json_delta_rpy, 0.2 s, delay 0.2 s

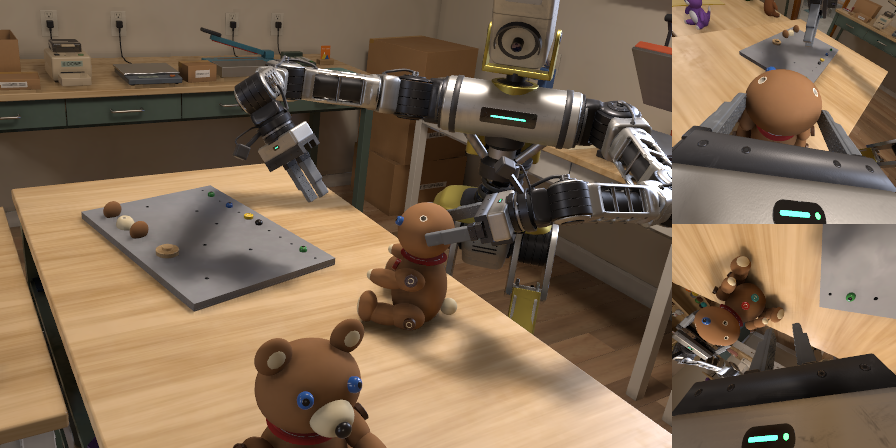R 469 -313 166, 4 62 -79, -42 -70 -57, 25. L 537 -70 172, -9 -90 -42, -100 9 0, 100. Base. Camera 1607 17 625, -89 -22 -40, -28 96 8

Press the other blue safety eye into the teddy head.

{"right": {"position": {"x": -35.8, "y": -48.0, "z": -15.6}, "rotation": {"roll": -6.6, "pitch": 0.8, "yaw": -1.1}}, "left": {"grip": 0.82}}
